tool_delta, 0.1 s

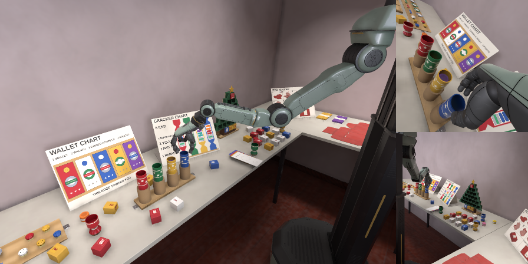R -85 543 953, 0 100 0, -98 0 21, 50, tips 19 21 149, 31 91 150, 8 91 150, -13 49 79. Base. Camera 727, -1 42 91, 100 2 0

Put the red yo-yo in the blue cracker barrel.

R498498495500500500501t500499500i500500500m500500500r500500501 B500500500
